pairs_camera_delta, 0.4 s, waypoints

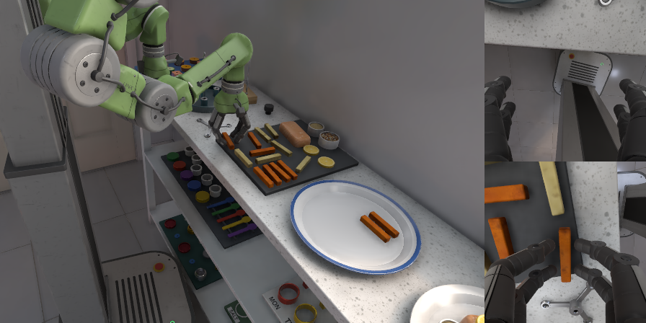R -40 -71 1013, -9 81 58, -94 13 -33, 22, tips 18 -19 147, 18 19 147, -18 19 146, -18 -19 146. L -265 -185 1074, -9 81 58, 56 52 -64, 126, tips 18 74 147, 18 -74 147, -18 -74 147, -18 74 147. Base. Camera 565, 9 -81 -58

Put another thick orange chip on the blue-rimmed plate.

R: position x=-1 y=+2 z=+1 grip=-16 thumb thumb_x=+0 thumb_y=+9 thumb_z=+0 index index_x=+0 index_y=-9 index_z=+0 middle middle_x=+0 middle_y=-7 middle_z=+0 ring ring_x=+0 ring_y=+7 ring_z=+0 | L: position x=+1 y=+0 z=+0 rotation rx=+0.0 ry=+0.2 rz=+0.5 | base forward=+0 left=+0 turn_left=+0.0
